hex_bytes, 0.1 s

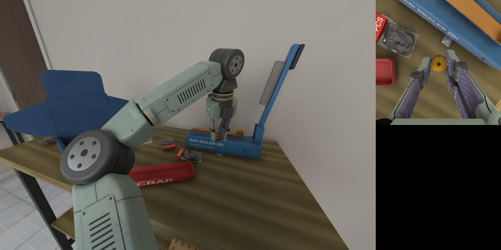R 113 198 428, 6 96 26, 96 -12 23, 24. Base. Camera 1386, 0 35 94, 100 0 0

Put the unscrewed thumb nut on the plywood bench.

7C17F78AB83077E8AEDE5800800800
